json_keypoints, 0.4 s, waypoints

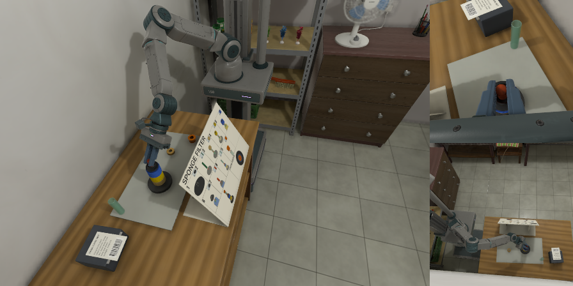R 742 -98 163, 66 -17 -73, -23 -97 1, 14. Base. Camera 1116 361 824, -60 -28 -75, -33 94 -9
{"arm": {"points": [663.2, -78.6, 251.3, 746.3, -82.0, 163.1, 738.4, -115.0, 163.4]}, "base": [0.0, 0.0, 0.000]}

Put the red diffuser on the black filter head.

{"arm": {"points": [663.3, -77.9, 249.1, 747.8, -75.7, 160.7, 736.9, -121.3, 161.6]}}
